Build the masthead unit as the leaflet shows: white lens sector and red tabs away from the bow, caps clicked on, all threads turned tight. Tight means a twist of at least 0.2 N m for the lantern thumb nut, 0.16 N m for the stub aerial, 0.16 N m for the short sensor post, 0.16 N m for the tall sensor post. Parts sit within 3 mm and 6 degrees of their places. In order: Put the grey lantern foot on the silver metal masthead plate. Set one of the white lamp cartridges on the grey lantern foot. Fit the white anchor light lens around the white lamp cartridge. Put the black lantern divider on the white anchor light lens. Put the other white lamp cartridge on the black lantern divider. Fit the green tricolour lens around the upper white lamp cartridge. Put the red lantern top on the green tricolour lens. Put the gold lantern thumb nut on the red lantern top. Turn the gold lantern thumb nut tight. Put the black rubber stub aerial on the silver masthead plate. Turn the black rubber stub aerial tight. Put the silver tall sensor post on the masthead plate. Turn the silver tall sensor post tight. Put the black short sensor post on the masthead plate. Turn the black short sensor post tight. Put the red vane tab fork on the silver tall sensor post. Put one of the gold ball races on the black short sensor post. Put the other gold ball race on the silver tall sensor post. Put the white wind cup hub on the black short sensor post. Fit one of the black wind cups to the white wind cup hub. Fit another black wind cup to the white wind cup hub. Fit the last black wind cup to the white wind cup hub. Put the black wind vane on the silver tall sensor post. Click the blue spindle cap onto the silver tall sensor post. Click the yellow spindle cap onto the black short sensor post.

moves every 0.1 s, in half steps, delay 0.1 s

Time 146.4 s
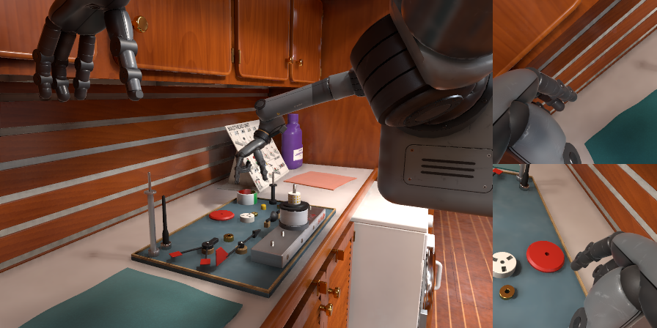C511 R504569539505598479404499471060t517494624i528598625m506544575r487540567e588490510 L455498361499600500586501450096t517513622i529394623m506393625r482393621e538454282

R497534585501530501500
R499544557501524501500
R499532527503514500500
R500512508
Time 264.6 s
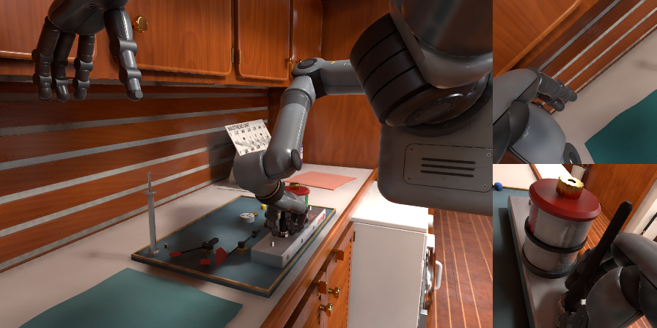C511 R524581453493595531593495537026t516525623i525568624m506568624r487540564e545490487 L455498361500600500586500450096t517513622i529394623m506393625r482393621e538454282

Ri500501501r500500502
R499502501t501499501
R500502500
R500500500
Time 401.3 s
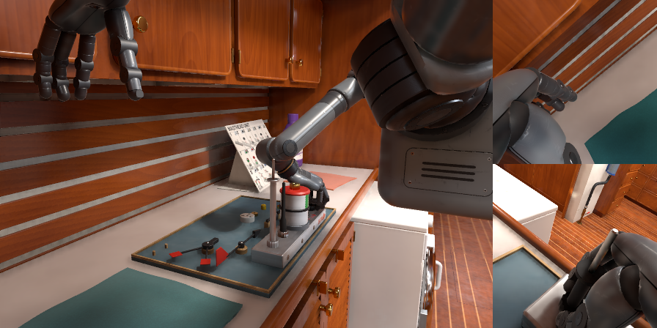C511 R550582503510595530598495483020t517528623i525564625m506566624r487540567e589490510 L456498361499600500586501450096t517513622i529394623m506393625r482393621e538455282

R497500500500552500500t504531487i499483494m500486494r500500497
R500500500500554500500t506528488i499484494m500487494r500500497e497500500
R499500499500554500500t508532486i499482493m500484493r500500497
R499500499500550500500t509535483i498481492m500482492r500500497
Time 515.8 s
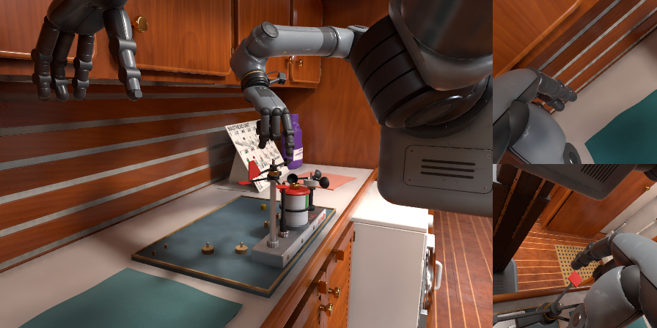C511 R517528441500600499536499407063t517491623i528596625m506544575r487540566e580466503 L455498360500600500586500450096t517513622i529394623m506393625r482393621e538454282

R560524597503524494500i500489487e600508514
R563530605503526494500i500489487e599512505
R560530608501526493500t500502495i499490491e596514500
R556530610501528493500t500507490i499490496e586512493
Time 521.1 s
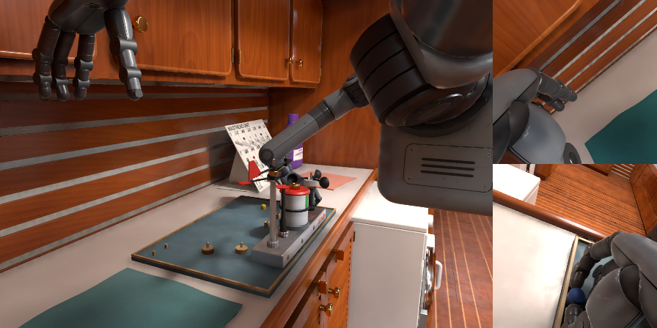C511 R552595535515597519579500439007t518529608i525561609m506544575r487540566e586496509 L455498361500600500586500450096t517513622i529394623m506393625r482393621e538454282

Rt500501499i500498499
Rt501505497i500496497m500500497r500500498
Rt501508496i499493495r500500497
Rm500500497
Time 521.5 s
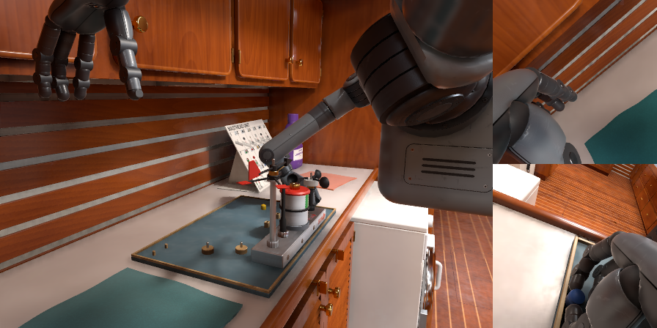C511 R552595535515597519580500439005t517530608i525559609m506544574r487540566e586496509 L455498361500600500586500450096t517513622i529394623m506393625r482393621e538454282

R500494500t501509497i499491496m500500497r500500497
R500470500m500500497r500500497
R500440497m500500497
R498412493m500500497r500500497e528446502
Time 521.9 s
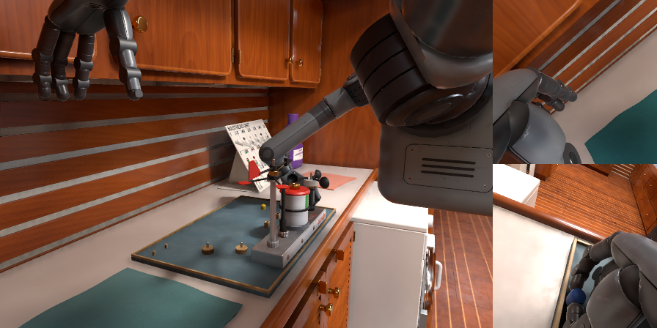C511 R552592535515597520580500439004t517531607i525558609m506544570r487540562e587494509 L455498361500600500586500450096t517513622i529394623m506393625r482393621e538454282

R498394484
R495386473m500500497r500501497
R494386459
R492394444
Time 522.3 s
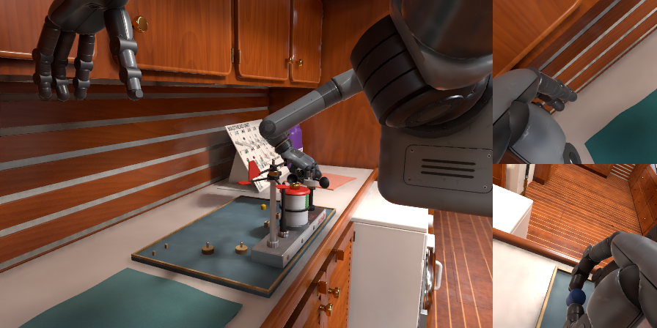C511 R551571532514597520580501440004t516531607i525558609m506544566r487540559e594483510 L455498361500600500586500450096t517513622i529394623m506393625r482393621e538454282

R491404428m500501498r500501499
R487422408499504499500e517462491
R484440394499510499500
R479454387499526499500
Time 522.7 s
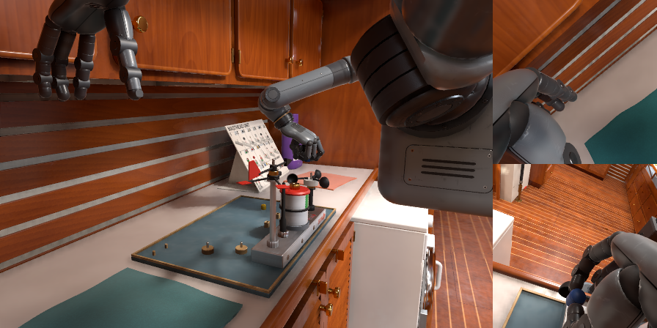C511 R549551517514597520579501439004t516531607i525558609m506545564r487542557e601474508 L455498361500600500586500450096t517513622i529394623m506393625r482393621e538454282

R475464386499542499500
R468468385499552501500
R462468385499554501500
R457468388497552500500e480482495
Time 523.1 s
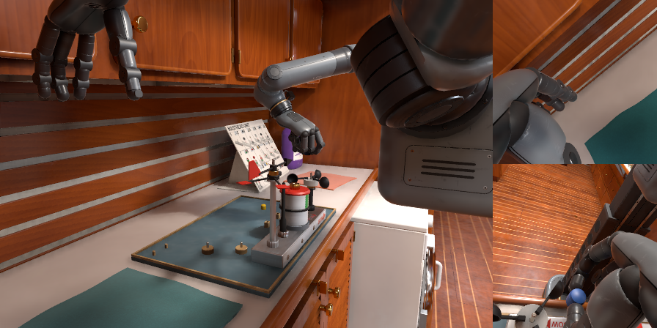C511 R544542493519597517561502421004t516531607i525558609m506545563r487542557e600471507 L455498361500600500586500450096t517513622i529394623m506393625r482393621e538454282

R450466390497552500500e476480494
R444468393497552500500e473482494
R438468396497554500500
R433468399499554501500
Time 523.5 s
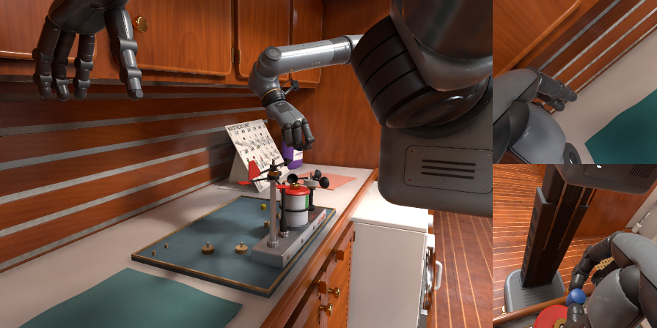C511 R534535470524597508527502404004t516531607i525558609m506545563r487542557e595467506 L455498361500600500586500450096t517513622i529394623m506393625r482393621e538454282

R432468403497552503500
R435472409497550503500e466480487
R441480417499544501500e466480487
R457500438499536501500e476488491
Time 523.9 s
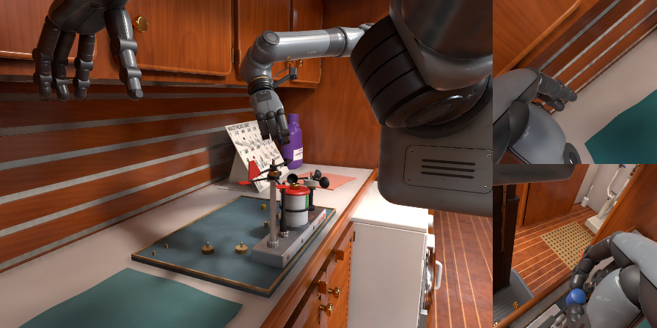C511 R520528449525597499490502401004t516531607i525558609m506545563r487542557e588464504 L455498361500600500586500450096t517513622i529394623m506393625r482393621e538454282

R470518459497528503500
R485518481
R496508496499506501500
hold
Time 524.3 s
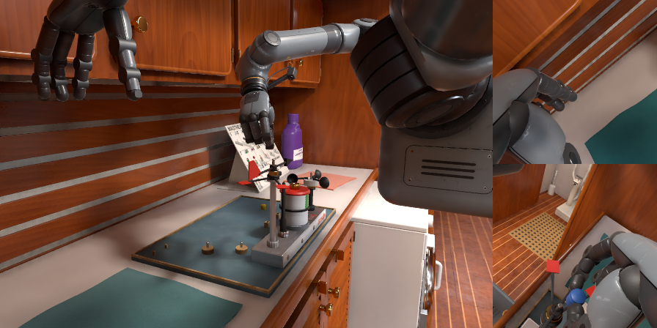C511 R514530439524597494471501404004t516531607i525558609m506545563r487542557e583462503 L455498360500600500586500450096t517513622i529394623m506393625r482393621e538454282

Rt503509497i499491495r500501499
R501500499
R510506495
R515514495497500500500
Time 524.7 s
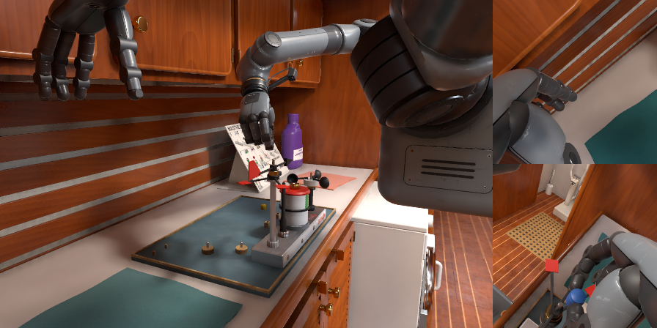C511 R514530439524597494470501405004t517531607i525558609m506545563r486543556e584462503 L455498361500600500586500450096t517513622i529394623m506393625r482393621e538454282

R511518497
R504518498
R501512499
hold
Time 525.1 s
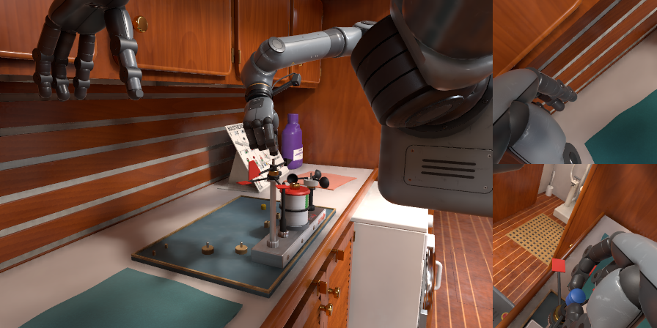C511 R516533439523597493470500405004t517531607i525558609m506545563r486543556e585464503 L456498361500600500586500450096t517513622i529394623m506393625r482393621e538454282

hold
hold
hold
hold
R499502501
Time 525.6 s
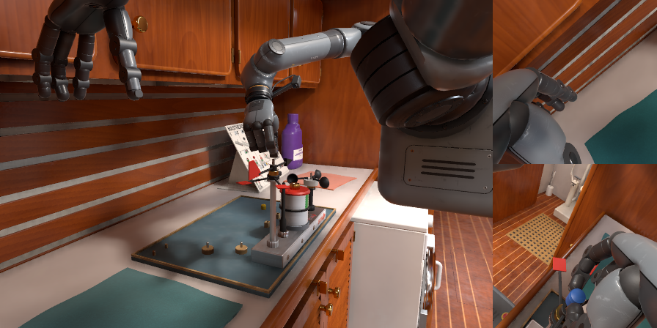C511 R516534438524597493470500405004t517531607i525558609m506545563r486543556e585464504 L455498361500600500586500450096t517513622i529394623m506393625r482393621e538454282

R499504501
R500506500
hold
R501504499
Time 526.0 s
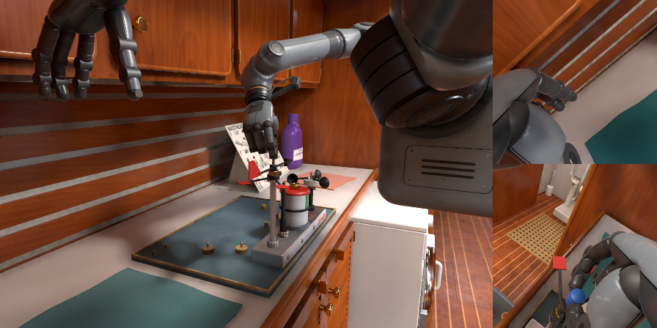C511 R516535438524597493470500405004t517531607i525558609m506545563r486543556e584464504 L455498361500600500586500450096t517513622i529394623m506393625r482393621e538454282

R500504500
R500504500
R500508500
R500508500
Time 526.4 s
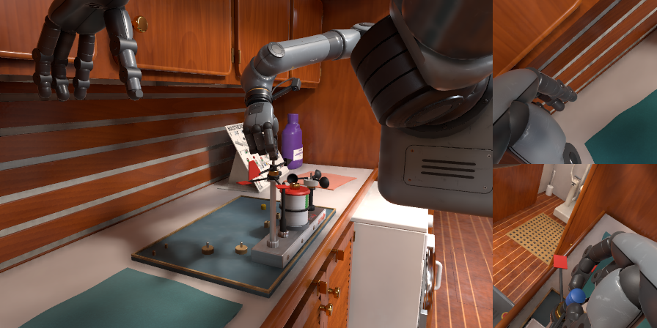C511 R516536438524597493470500405004t517531607i525558609m506545563r486543556e584465504 L455498361500600500586500450096t517513622i529394623m506393625r482393621e538454282

R500506500
hold
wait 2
R500502500t503512495i499488492
R500506500i499487492
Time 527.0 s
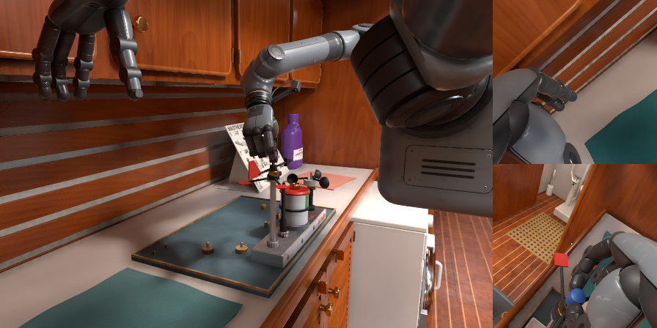C511 R516537438524597493470500405004t517531607i525558609m506545563r486543556e584465504 L455498361500600500586500450096t517513622i529394623m506393625r482393621e538454282

R500510500t503514495i499486491
R501512499
R501512501
R501512501
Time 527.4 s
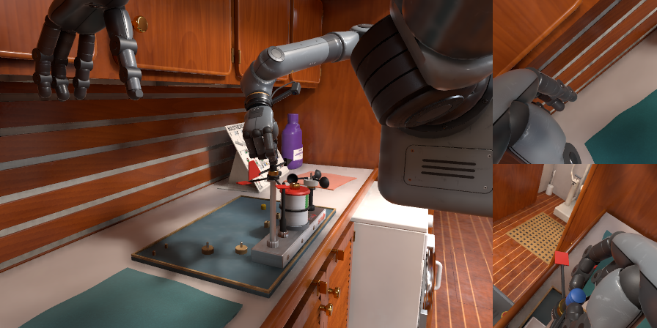C511 R516538438523597493470500405004t517531607i525558608m506545563r486543556e584465504 L455498361499600500586501450096t517513622i529394623m506393625r482393621e538454282

R499500501
R500500500
hold
hold
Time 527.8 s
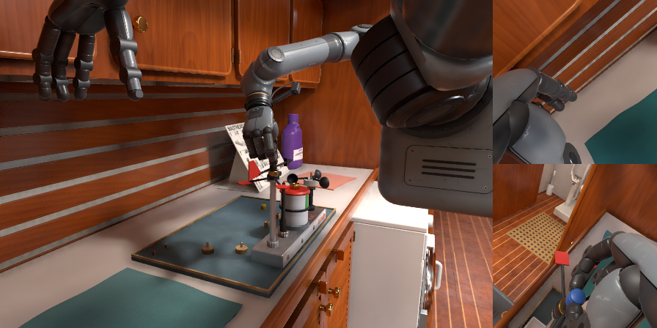C511 R516538438524597493470500405004t517531608i525558608m506545563r486543556e584466504 L455498361500600500586500450096t517513622i529394623m506393625r482393621e538454282

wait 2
Rt503514494i499487492
Rt501507498i499493497
Rt500499500i500499500
Ri500501500
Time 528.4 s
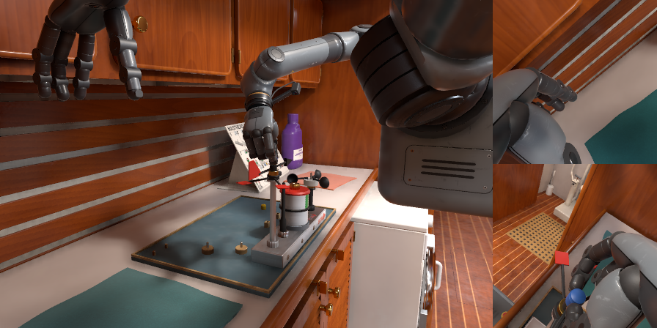C511 R516538438524597493470500405005t517530608i525558609m506545563r486543556e584466504 L455498361500600500586500450096t517513622i529394623m506393625r482393621e538454282

Rt500498500i500502500
Rt500498500i500503500
Rt500496500i500504500
Rt500492501i501508500m500499505r500498504
Rt501495500m500498507r500497506
Rt500499500m500499507r500498508
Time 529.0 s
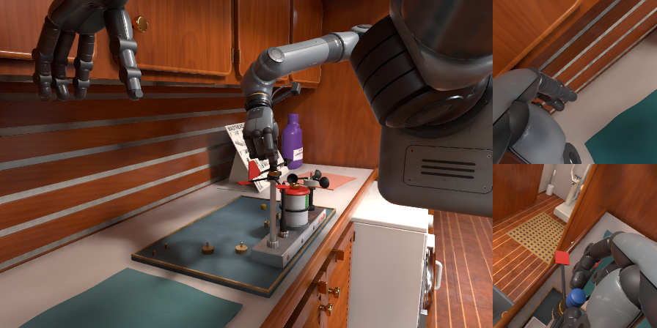C511 R516538438524597493470500405013t517525608i525564609m506544564r487542557e584466504 L455498361500600500586500450096t517513622i529394623m506393625r482393621e538454282

Ri500502500m500500506
Rm500501504r500500504
Rm500501503
R501484499r500500502
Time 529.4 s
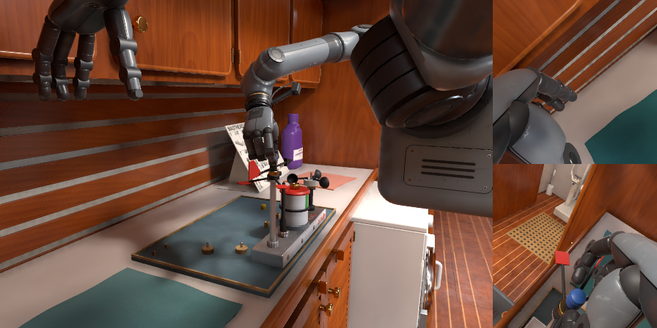C511 R516538438524597493470500405016t517523608i526568609m506543573r487540565e584466504 L455498361500600500586500450096t517513622i529394623m506393625r482393621e538454282

R503462497501498501500m500500501
R512462476502492507500
R525482444503484514500
R536512424505480518500e490482490
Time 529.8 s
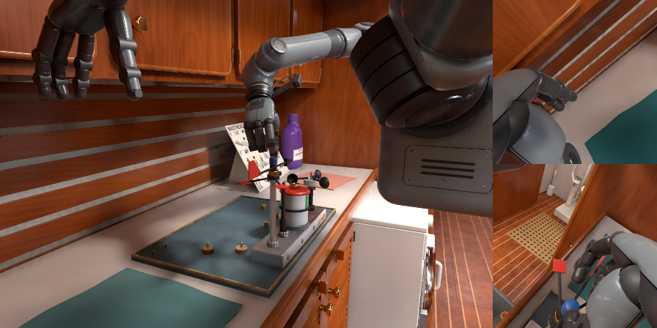C511 R517532437522597494473500404016t517523608i526569609m506544575r487540567e585464504 L455498361500600500586500450096t517513622i529394623m506393625r482393621e538454282

R535536418503480520500
R534550425502480518500
R528552438501482517500
R520548458499486516500e470486485
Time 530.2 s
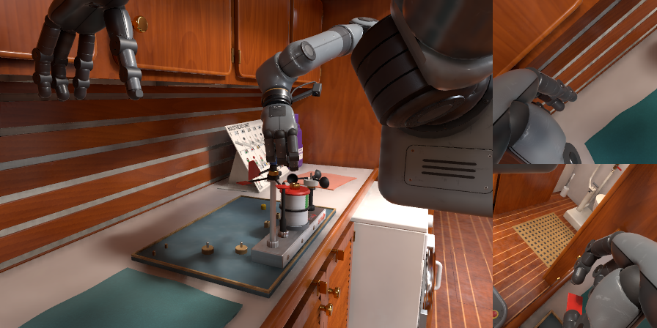C511 R524539420509600500487501401016t517523608i526569609m506544575r487540567e581462502 L455498360500600500586500450096t517513622i529394623m506393625r482393621e538454282

R513542477499488513500e472460471
R505528491e481458471
R501512499500498503500e492478485
hold
